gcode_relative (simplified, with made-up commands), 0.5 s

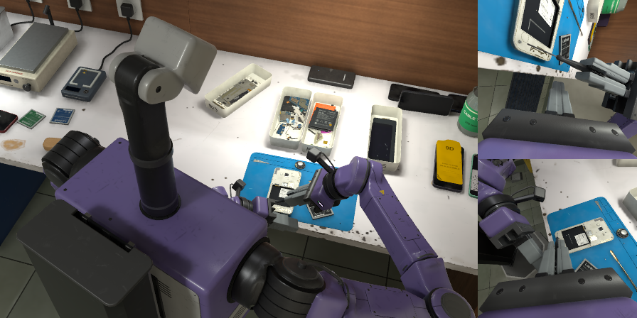R 409 -61 77, -15 69 -71, 98 22 0, 7. L 370 -87 33, 57 -67 -47, 23 -42 88, 0. Base. Camera -346 -445 1165, 54 39 -75, 58 -81 0

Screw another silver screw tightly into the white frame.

T1 G91 G1 X-4.4 Y21.5 Z16.1 A-19.7 B-21.2 C36.6 S0.0
